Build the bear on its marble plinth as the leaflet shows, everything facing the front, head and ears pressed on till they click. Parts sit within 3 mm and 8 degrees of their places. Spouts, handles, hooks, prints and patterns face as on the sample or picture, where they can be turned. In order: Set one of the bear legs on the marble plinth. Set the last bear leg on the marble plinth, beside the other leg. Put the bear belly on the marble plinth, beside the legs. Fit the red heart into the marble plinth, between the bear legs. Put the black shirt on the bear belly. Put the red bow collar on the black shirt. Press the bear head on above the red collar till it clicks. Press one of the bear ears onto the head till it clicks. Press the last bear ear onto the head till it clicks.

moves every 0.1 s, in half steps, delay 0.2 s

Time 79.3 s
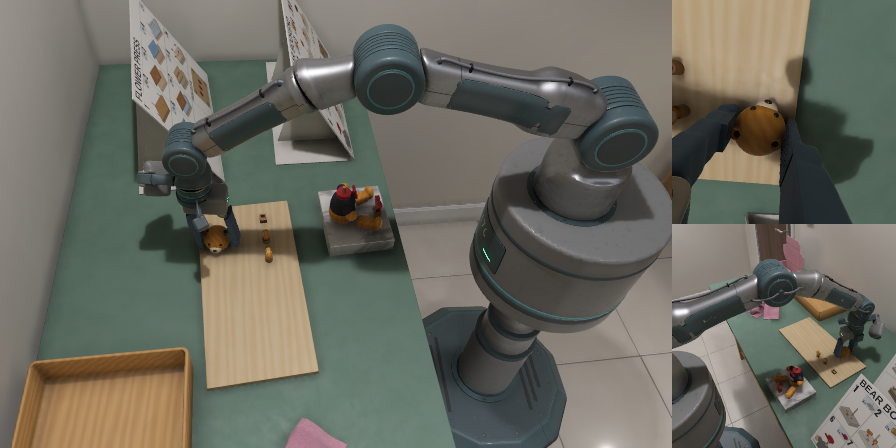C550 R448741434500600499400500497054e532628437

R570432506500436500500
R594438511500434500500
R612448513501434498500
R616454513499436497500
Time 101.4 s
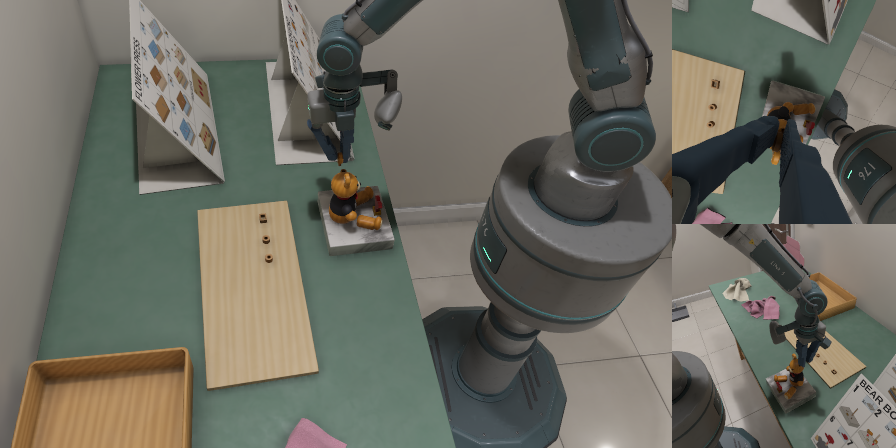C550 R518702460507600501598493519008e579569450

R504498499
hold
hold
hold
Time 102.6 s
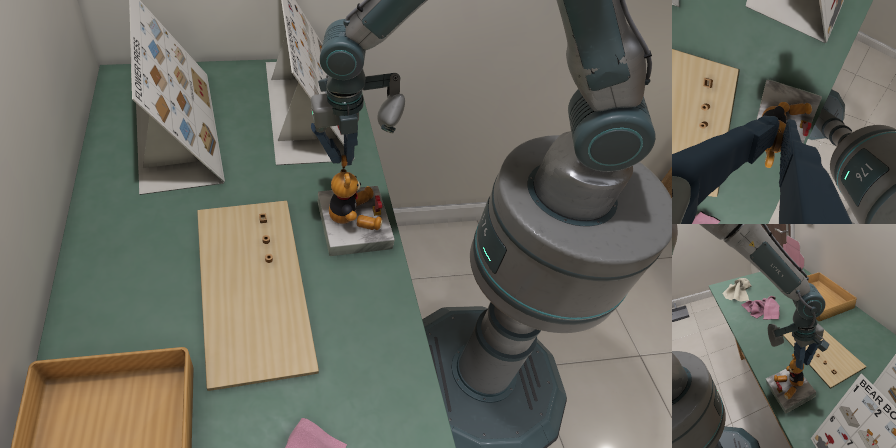C550 R519704460509600502598491520008e578569449

R502512500
R502514500
R502516500
R502514500
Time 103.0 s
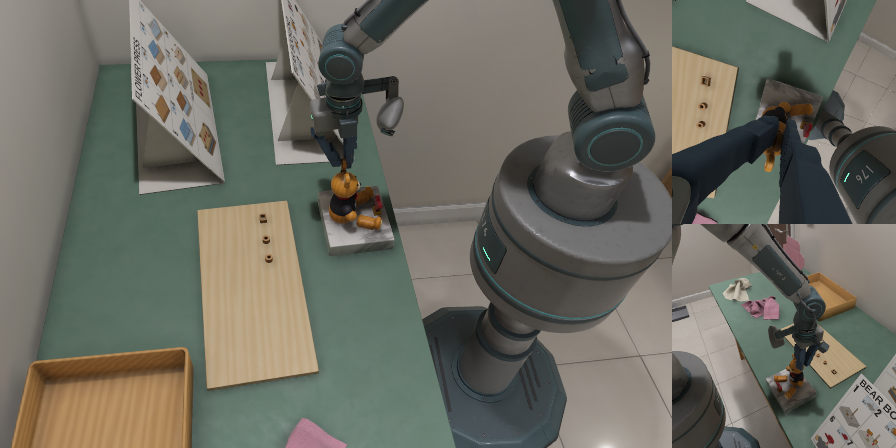C550 R519706460509600501597491521008e576570450

R502518500
R502522500
R502526498
R502526498
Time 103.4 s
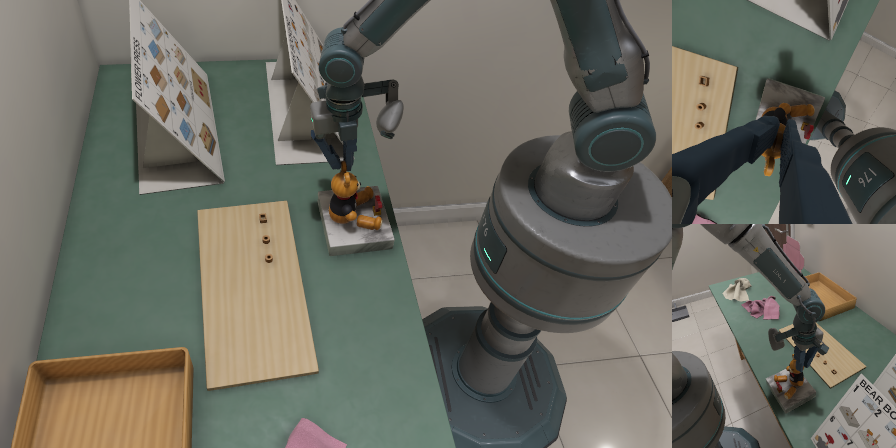C550 R519707460509600501597491521008e575571450

hold
hold
R502516498
R503506496
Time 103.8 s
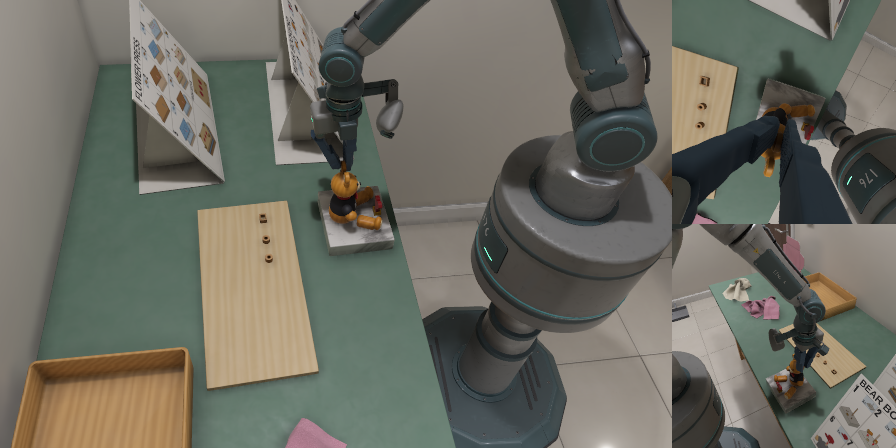C550 R519707460508600500597492522008e574571450

R502500498
R502494498
hold
hold
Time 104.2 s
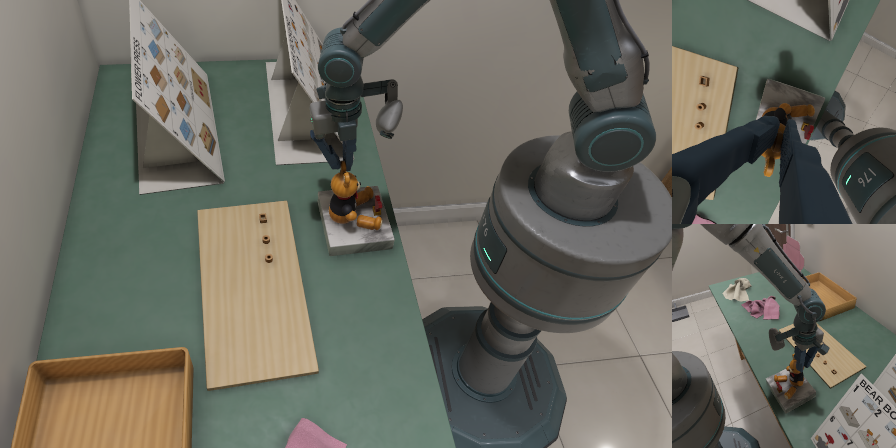C550 R519707460509600501597491522008e575571450

hold
R504494501500502500510
hold
hold
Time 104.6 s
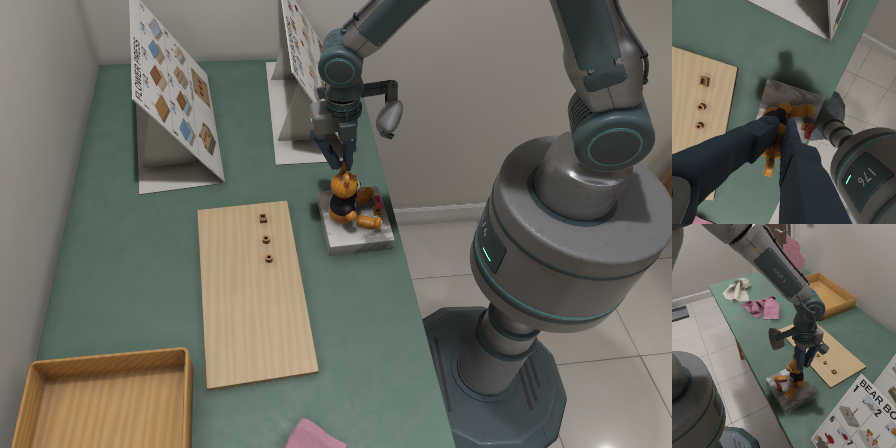C550 R519707460509600502597491521008e575570450

R502496500
hold
hold
R502496498
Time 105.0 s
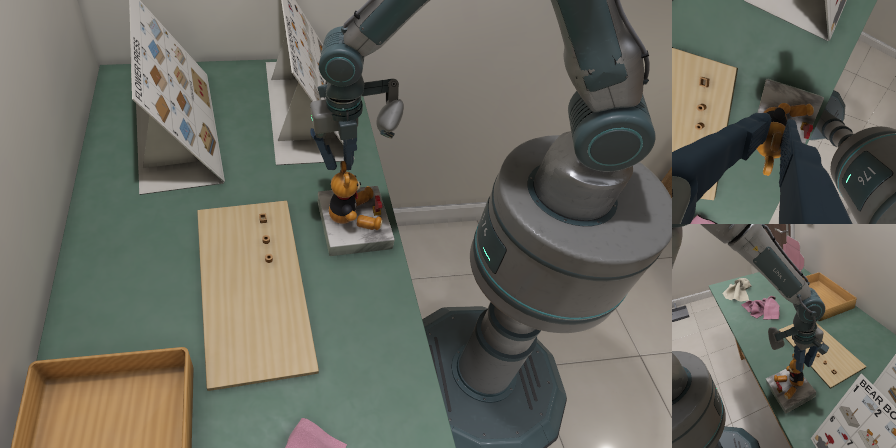C550 R519707460509600501597491520018e576570450

R504494499
R504484499
R504470499
R506462503
R509462507500500502500
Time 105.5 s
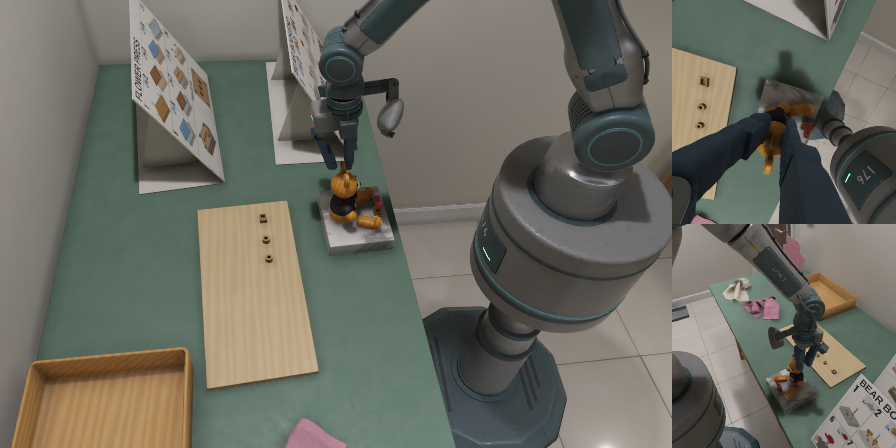C550 R519705460509600502597491520018e578569449

R519464525499500504500
R534460547499500506500
R548460563499500506500
R552468569499500508500
